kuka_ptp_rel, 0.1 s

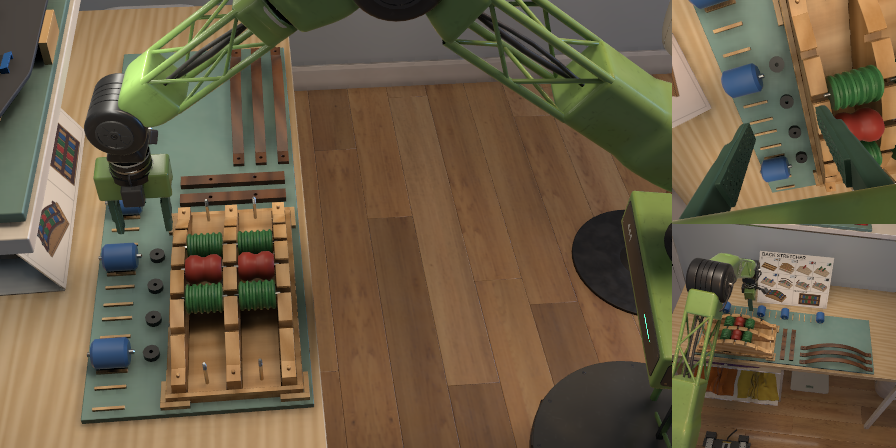R joints -4 50 81 -2 49 -95, 993 53 934, 0 -3 -100, -98 -18 0, 66. Torso joints 648. Base. Camera 605 1011 2001, 5 -68 -73, -100 -9 1

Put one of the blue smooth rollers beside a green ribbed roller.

PTP_REL {A1 0.56, A2 1.58, A3 -2.64, A4 0.51, A5 0.85, A6 -0.92}
